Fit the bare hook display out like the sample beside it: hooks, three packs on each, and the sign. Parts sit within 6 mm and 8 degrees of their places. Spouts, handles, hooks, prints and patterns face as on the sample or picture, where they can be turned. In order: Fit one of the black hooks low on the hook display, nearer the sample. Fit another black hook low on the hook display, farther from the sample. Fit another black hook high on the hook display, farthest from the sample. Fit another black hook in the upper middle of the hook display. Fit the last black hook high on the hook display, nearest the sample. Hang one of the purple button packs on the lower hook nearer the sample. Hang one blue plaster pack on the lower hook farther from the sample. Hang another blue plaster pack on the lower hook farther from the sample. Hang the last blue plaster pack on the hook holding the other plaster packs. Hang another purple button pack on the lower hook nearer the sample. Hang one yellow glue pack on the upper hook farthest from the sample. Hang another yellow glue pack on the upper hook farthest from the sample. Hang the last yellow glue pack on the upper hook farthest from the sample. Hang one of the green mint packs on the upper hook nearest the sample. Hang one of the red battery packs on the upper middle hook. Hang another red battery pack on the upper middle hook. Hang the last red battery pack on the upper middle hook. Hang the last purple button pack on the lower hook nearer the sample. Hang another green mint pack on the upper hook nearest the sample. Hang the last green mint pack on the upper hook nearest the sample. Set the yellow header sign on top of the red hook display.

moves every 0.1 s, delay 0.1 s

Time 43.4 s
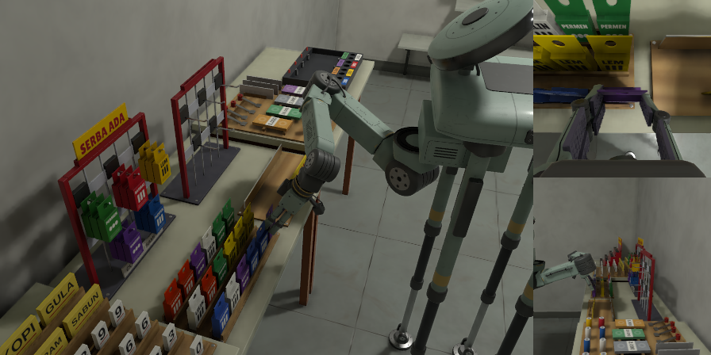C537 R506727502453587517535500594051e543668581

hold
R500490500
R500479500
R500467500
R499459501
R498454504
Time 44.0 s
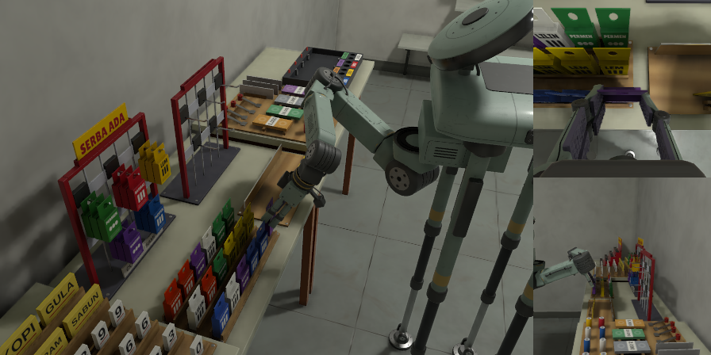C537 R506719502453587517535500594051e545664581

R496453509e510491503
R488464521
R480478535
R476495543
R476507545
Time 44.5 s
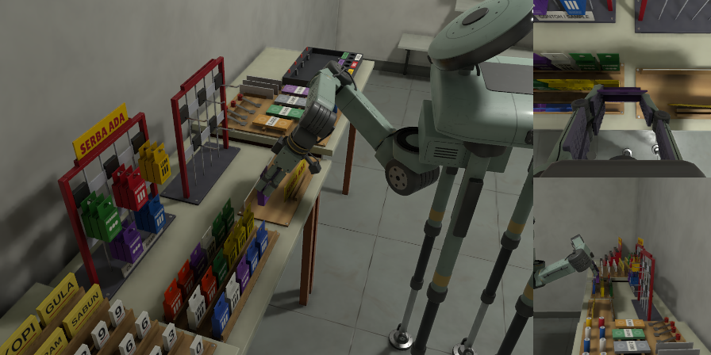C537 R499698513453587517535500594051e554665589

R475512546
R475512546
R475512546
R476512545
R475512545
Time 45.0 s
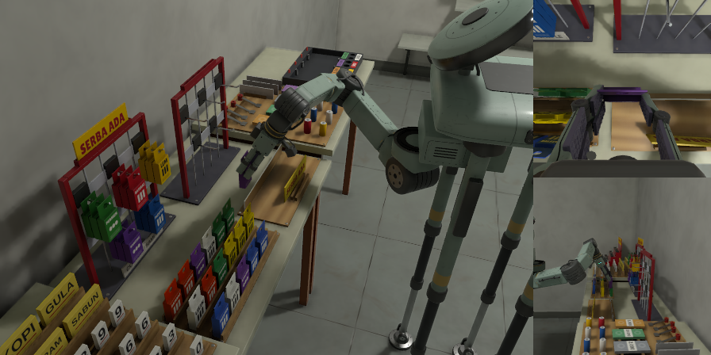C537 R487703535453587517535500594051e563675598

R475512544
R476512539
R477511533e504514505
R481509524e499512502
R486507515
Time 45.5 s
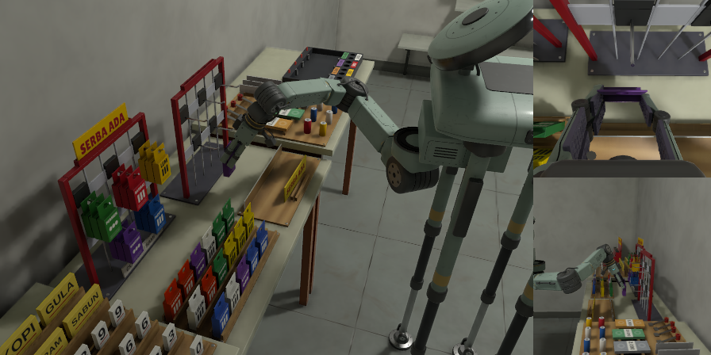C537 R472710559453587517535500594051e568684603

R492503507
hold
hold
hold
R491504502
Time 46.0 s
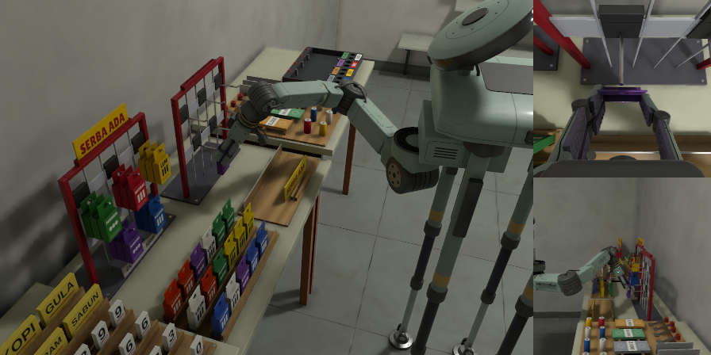C537 R470712562453587517535500594051e568685603

R481508506
R473508510
R469504512
R474502509
R482502507
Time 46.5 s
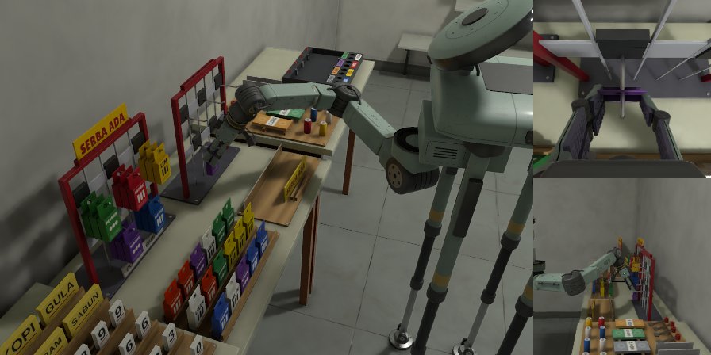C537 R459714566453587517535500594051e562686600

R491501504
hold
hold
R500500500
R500500500500500500510
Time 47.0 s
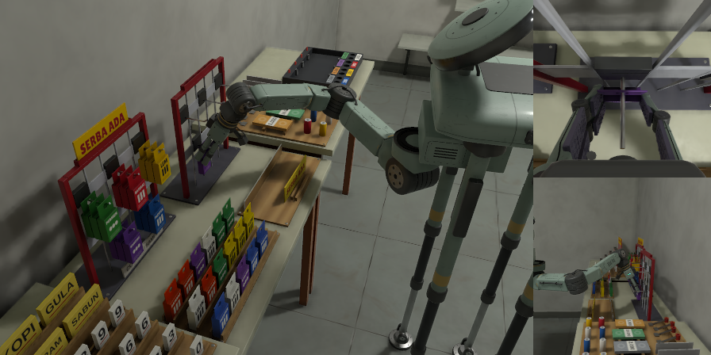C537 R454715568453587517535500594051e559686599

hold
hold
hold
R502499499
R514496495
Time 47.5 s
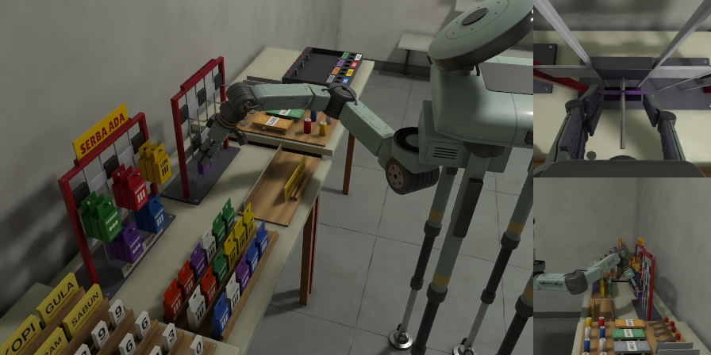C537 R454715567453587517535500594061e559686599

R526492489
R533490478e512496505
R536491467
R532494459
R528496453
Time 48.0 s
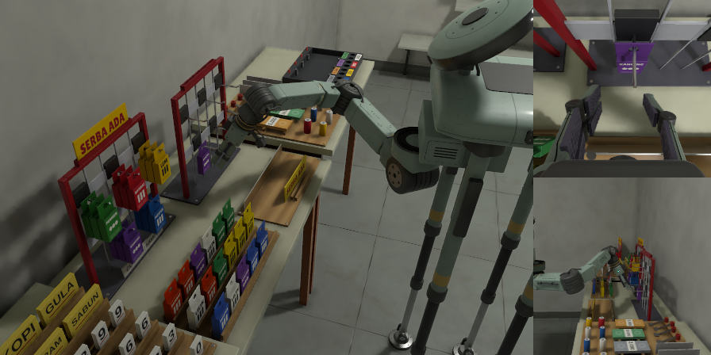C537 R469711556453586518535500594061e565684601

R524498451500501499500
R523499450
R523499450499501499500e477489484
R523498450e475488481
R523498450500501500500e474485478
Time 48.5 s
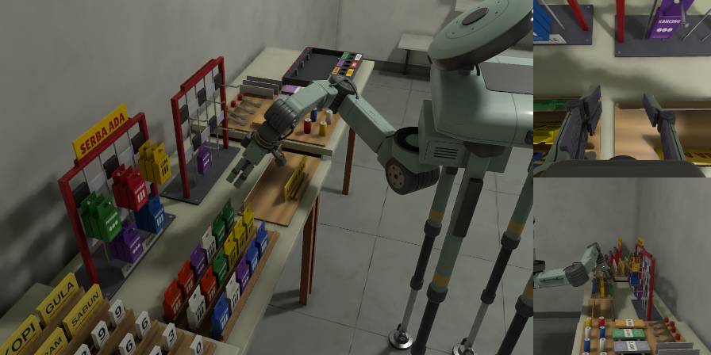C537 R483710530453586518536500593061e557677596

R523498451500501500500
R524498451
R523498451499501499500
R523498451
R522500452500501500500
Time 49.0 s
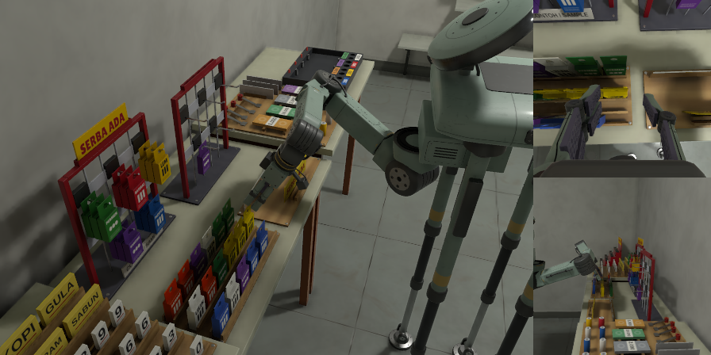C537 R497708500454586519538500592061e540666577

R521503455
R516507463e479493467
R509512475
R503515488
R501511496
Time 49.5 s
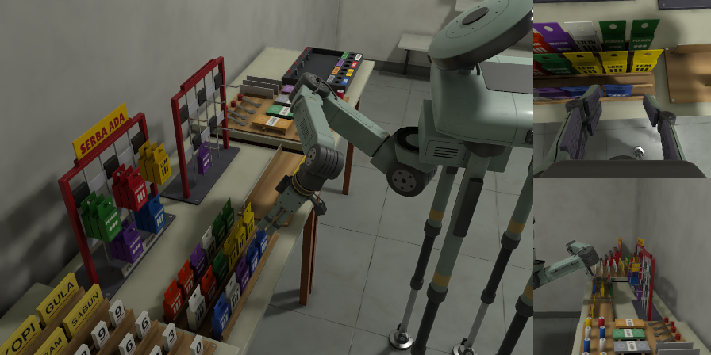C537 R504713483454586520539500592061e531662561

R500503499
hold
hold
R494519502
R489537504
R489533505
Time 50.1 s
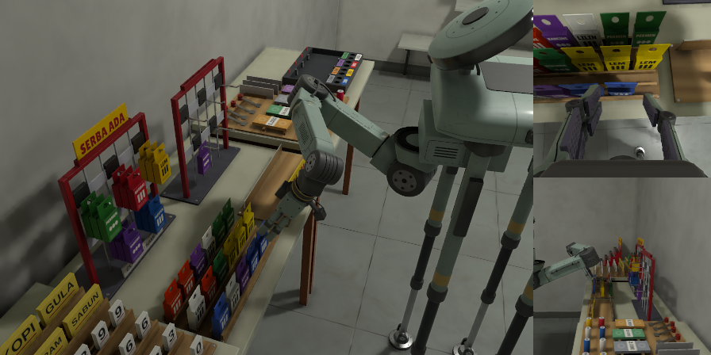C537 R504717483454586520539500592061e530663562

R493519504
R496508502
hold
hold
R500499500500500500488
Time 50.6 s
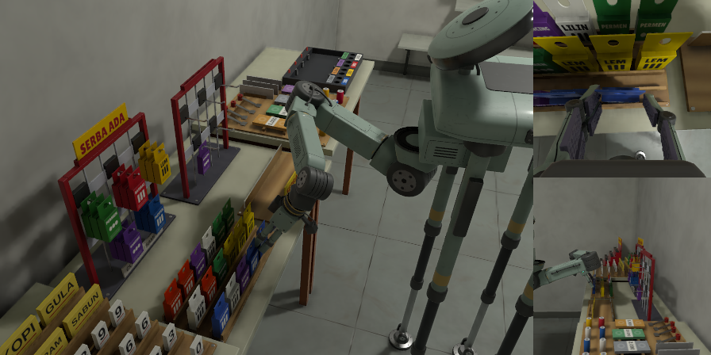C537 R500727485454586520539500592061e529668563

hold
hold
hold
R500499500
R500491500
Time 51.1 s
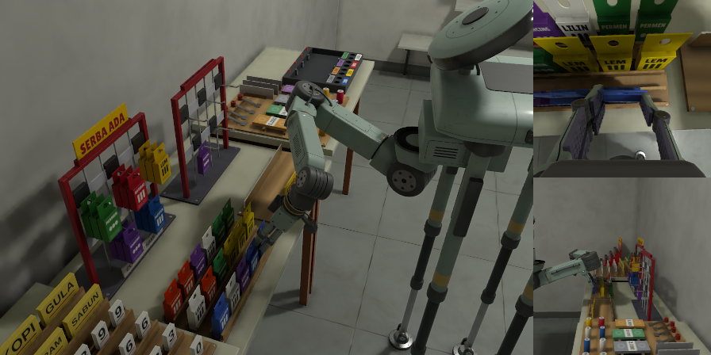C537 R500727485454586520539500592051e529668563

R500480500
R500467500
R500459500e507487500
R500453504
R499452510
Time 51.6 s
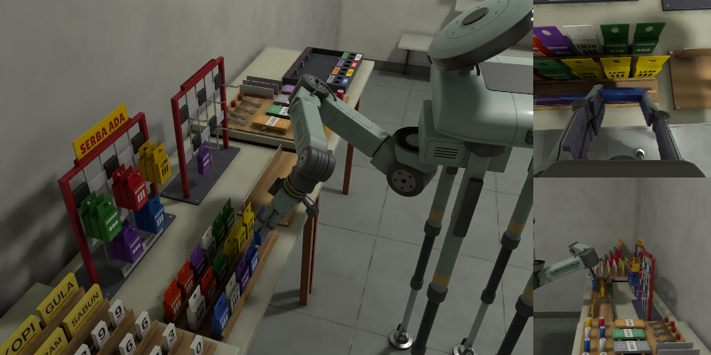C537 R500708485454587519539500592051e533661564

R497462525500499500500
R494476539
R492492549
R492503552
R492508553
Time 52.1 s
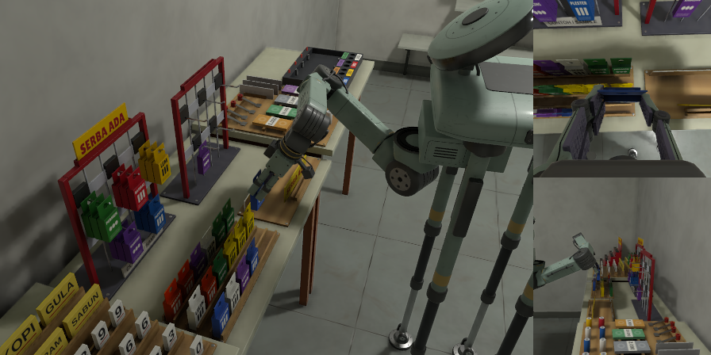C537 R497697504454587518538501593050e542661576

R492508553501499500500e538513536
R493508552e541510533
R493508553
R493508553500500500500
R492508552
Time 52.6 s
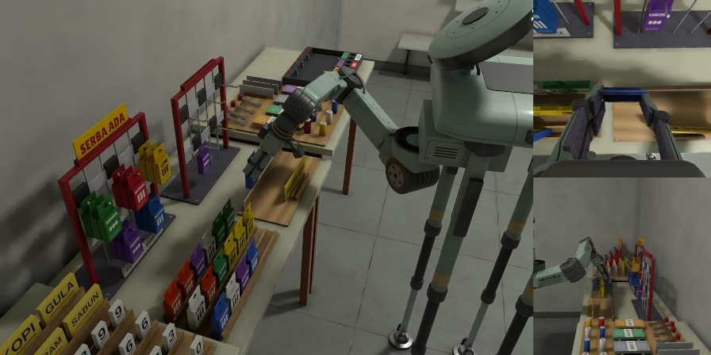C537 R493702533454587518537500593050e562671596

R492507553
R493507552500499500500
R493508552
R493508553
R492508553501500500500e522519508
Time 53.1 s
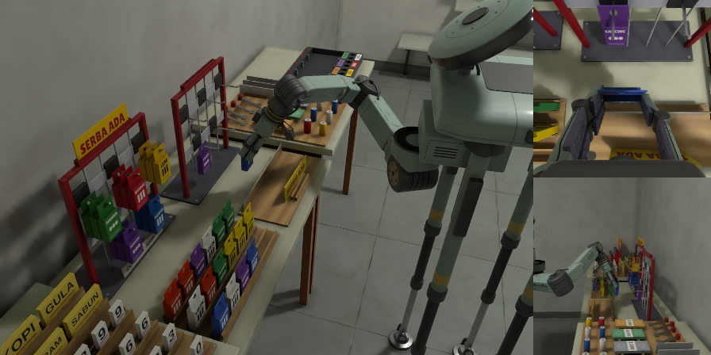C537 R488706565453587517535501593050e582685607

R491507550e517518506
R488508547
R487509539
R487508527
R489506518
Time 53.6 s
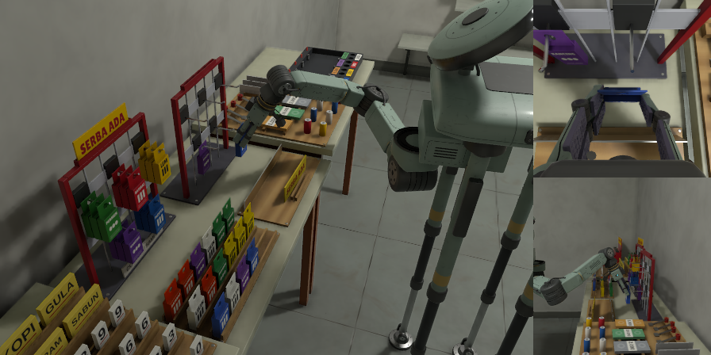C537 R482711588454587517535500594050e587692609

R493503508501499501500
hold
R500499499500500500500
hold
R500500500
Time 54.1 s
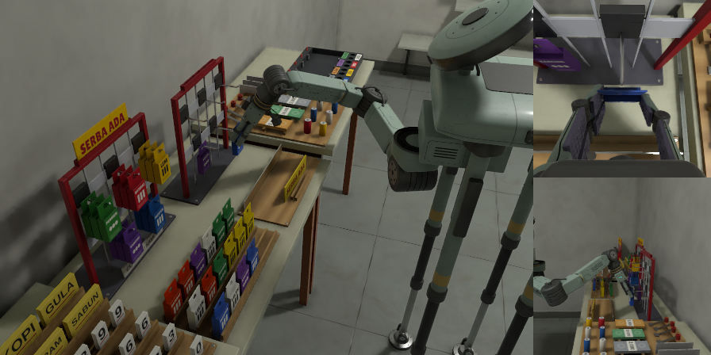C537 R480712590453587517534500594050e587693609

R499501500
R492504503
R483507506
R473507509
R468504511
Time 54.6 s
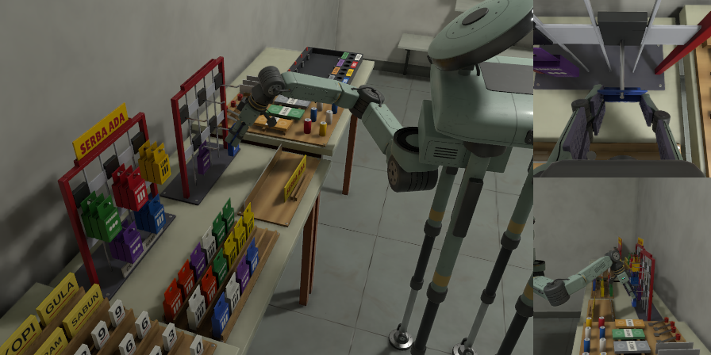C537 R473714592453587517534500594050e582693608

R474502510
R483502507
R491501503
R497501501
hold
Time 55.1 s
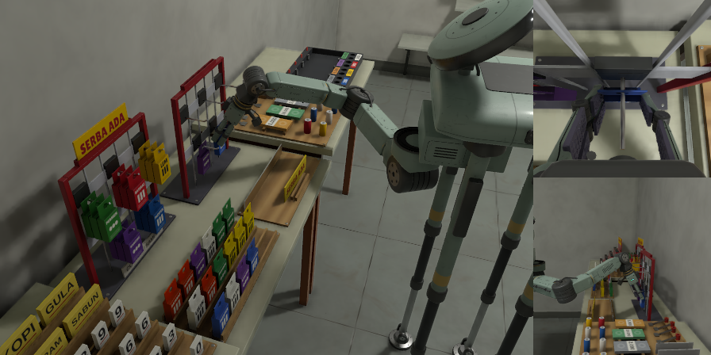C537 R464715596453587517534500594051e575692606

hold
R500500500500500500510
hold
hold
hold
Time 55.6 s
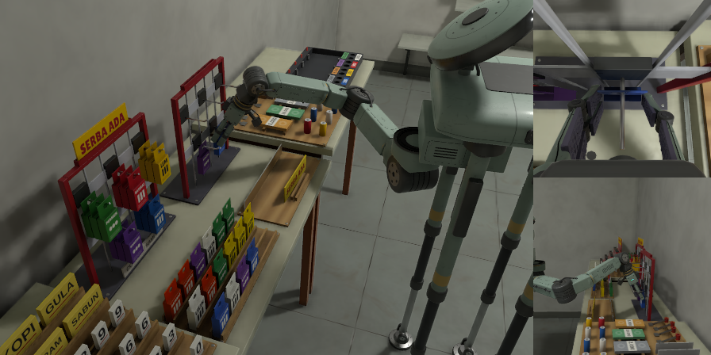C537 R464715596453587517535500594061e575692606

R508497497
R521493492e514502504
R529490483
R530491470
R526492458
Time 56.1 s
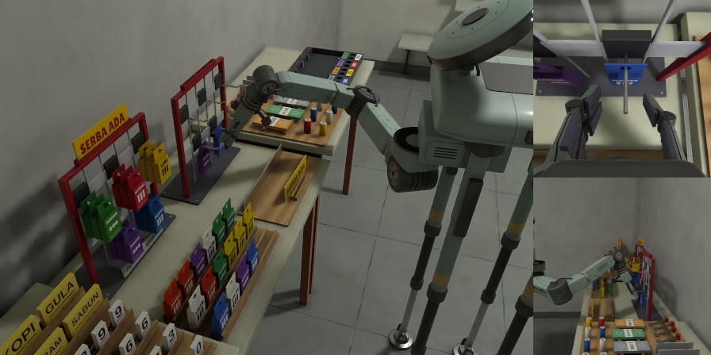C537 R473712590453587517535500594061e580692608

R518495451500499500500
R511498449500498500500
R509498446499496499500e482494495
R509498446499496499500
R508499447499496500500
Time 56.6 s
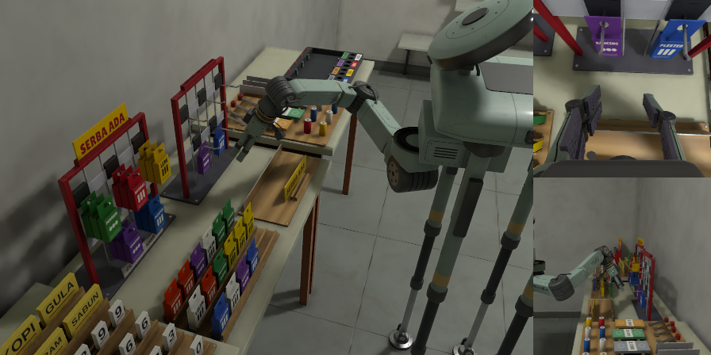C537 R482710560452586515530500595061e576687606

R508498448500495500500
R508498447500495499500
R509498447500495499500
R509498446499495500500e470489484
R509498446499495500500e468489481
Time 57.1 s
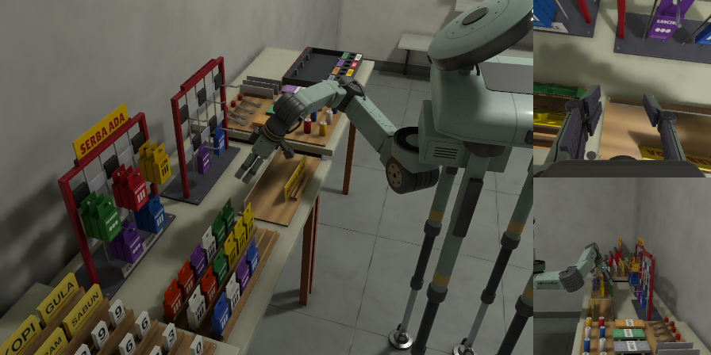C537 R488709531451586511522500598061e562680599

R508498448500495500500e467488478
R508498448500495500500
R508499448499495500500
R508498448499495500500
R508498447500495500500
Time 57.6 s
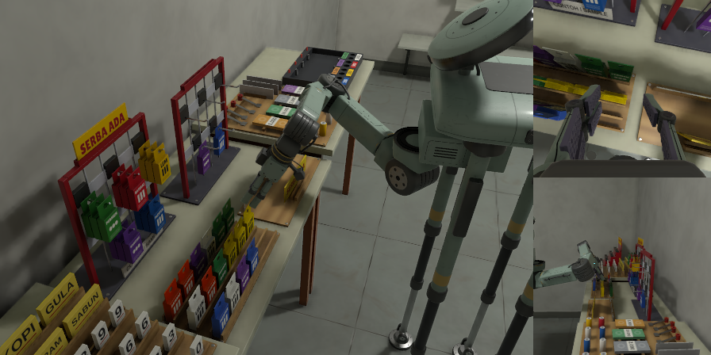C537 R492708502450586507513500599061e544672584

R508498448500495500500
R509499448499495500500
R508501451
R506505457500498500500e478494462
R503510467
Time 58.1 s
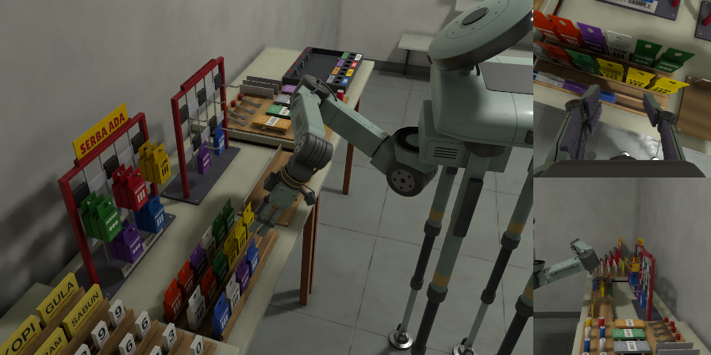C537 R496708477450586504507500600061e532665567

R500514480
R499512492499500500500
R500506498
hold
hold
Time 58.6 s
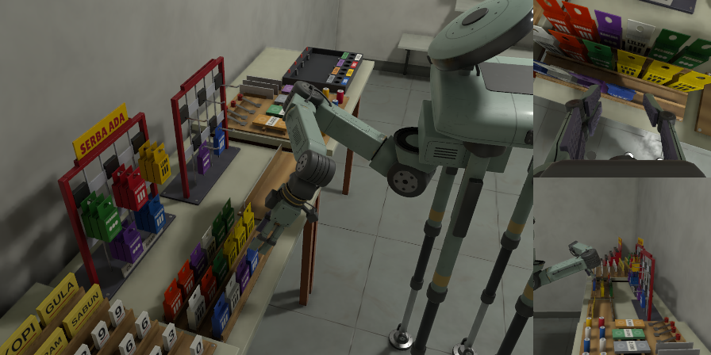C537 R497713469450586503506500600061e527665557

hold
hold
R499511500
R498521501500501500500
R495522502
R493518503500502500500
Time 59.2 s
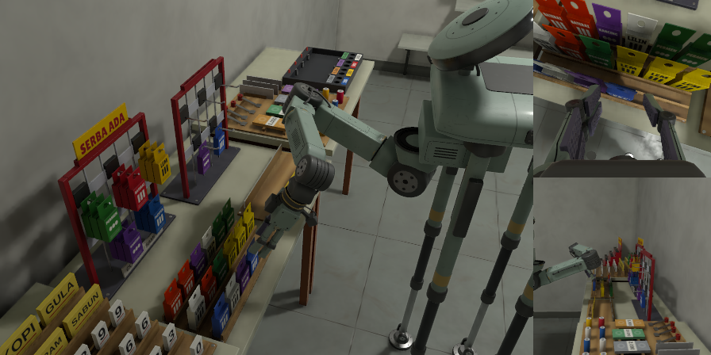C537 R496718470450586504507500600061e526668558

R496512502500508500500
R502505500500515500500
R505502498500519500500
R503504498500518500500
R498509499500511500500
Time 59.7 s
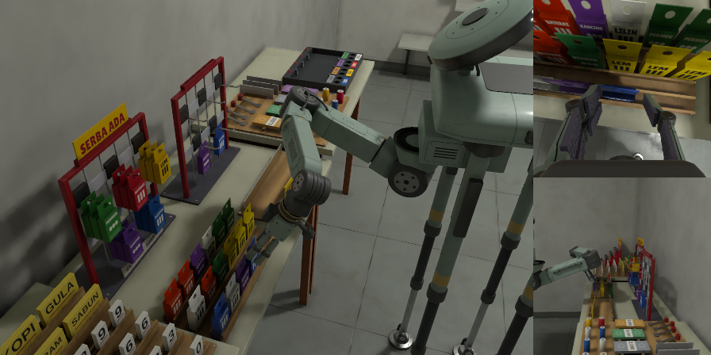C537 R496723470452586513526500596061e524667552

R495513501
R496509501
hold
hold
R500500500500500500488
hold
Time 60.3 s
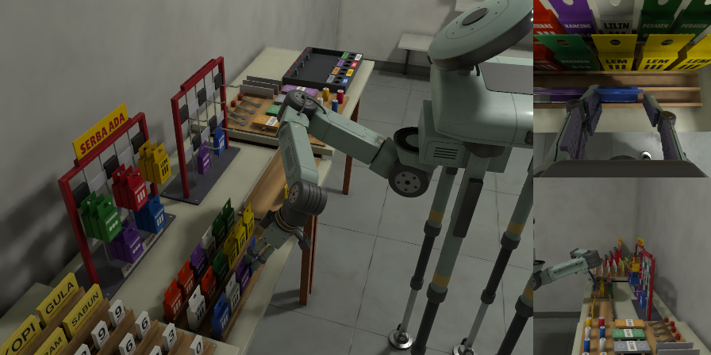C537 R494727470453586518536500593061e522668549

hold
hold
R500498500
R500490500e500500501
R500480500
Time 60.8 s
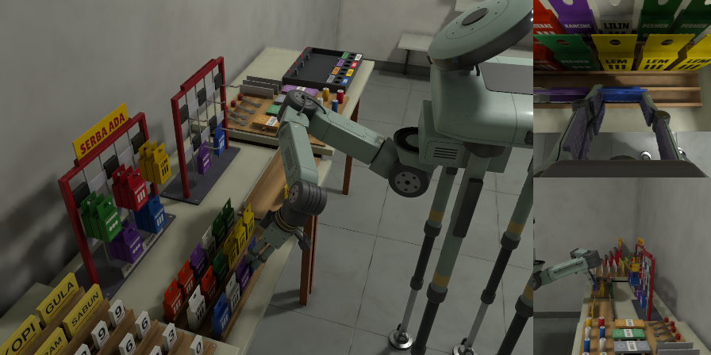C537 R494726470453586518536500593050e522668549

R500469500
R500460500
R500455503
R500451509
R499459522500500500500
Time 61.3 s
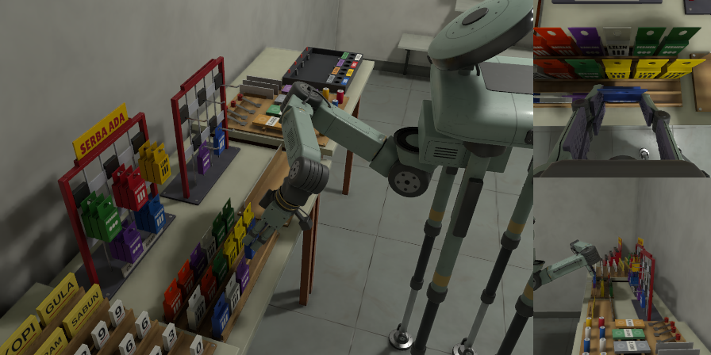C537 R494709470453587518536500593050e526661550

R497470535
R496485546e518506539
R496497550
R495502551
R496503552
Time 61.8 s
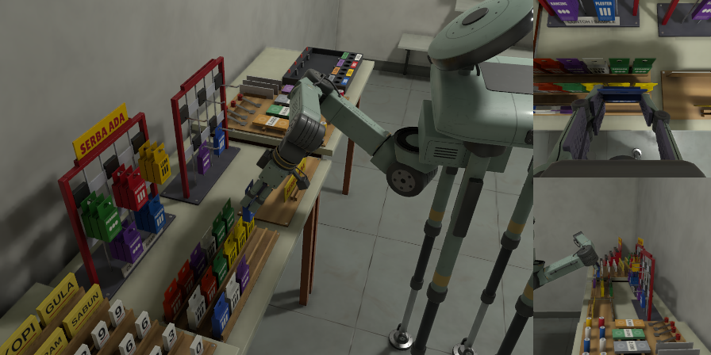C537 R493695490453587517535501594050e535660567

R496503552
R496502551
R496502552e538506534
R496502551e540504530
R496502552
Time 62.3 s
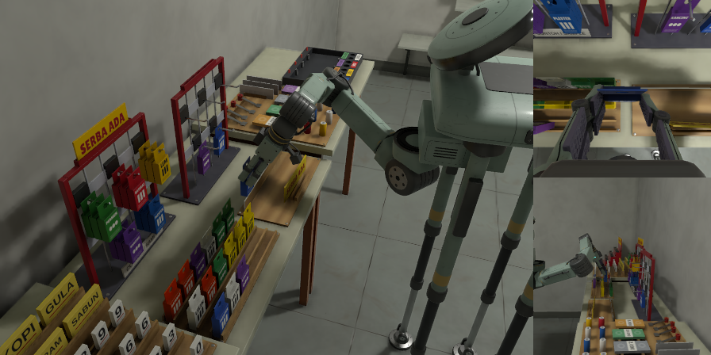C537 R490697518453587517535501594050e552668589

R496502552
R496502551
R496502552501500500500
R496502552
R496502551
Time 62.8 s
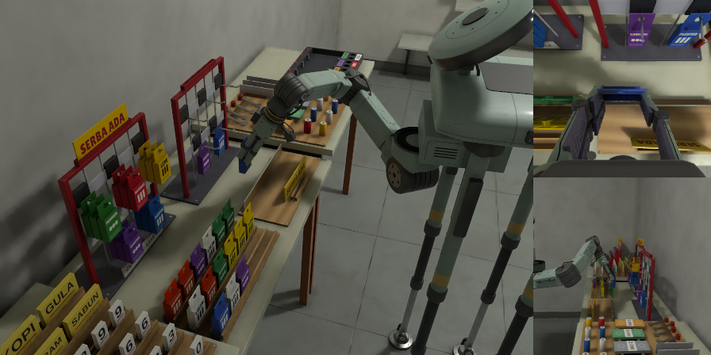C537 R488698550453587517535500594050e574678603

R496502552500500500500e523519511
R496503552
R495507550
R493513548
R490520539
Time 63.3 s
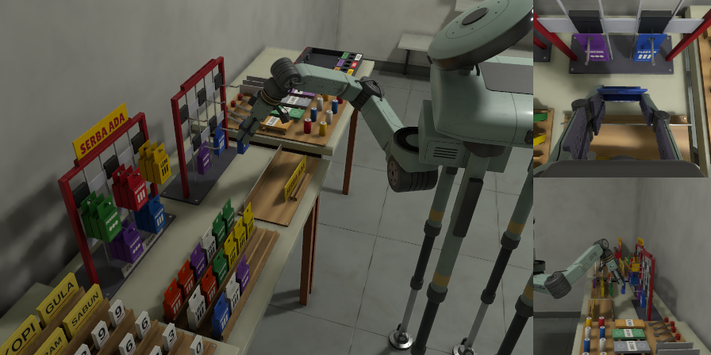C537 R485700576453587517535500594050e584686608

R488524529
R490523517
R493518509
R496510503
hold
